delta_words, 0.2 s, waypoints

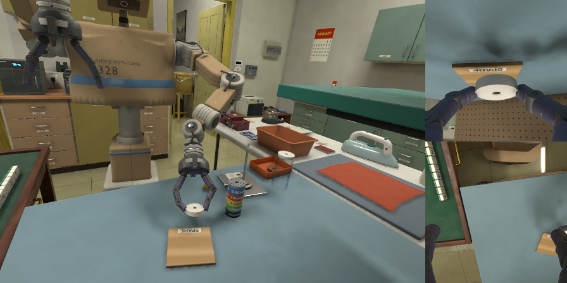R -352 72 527, 0 100 0, 95 0 33, 126, tips 0 -74 146, 0 74 147. L -19 370 472, 11 65 -76, 99 0 15, 42, tips 0 30 146, 0 -29 146. Base. Camera 425, 3 35 94, 100 -8 0

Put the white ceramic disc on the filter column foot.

R right 0 tipaway 0 L right 10 up 40 away 10 ccw 1 close 14t500483495i500523492 B500499500
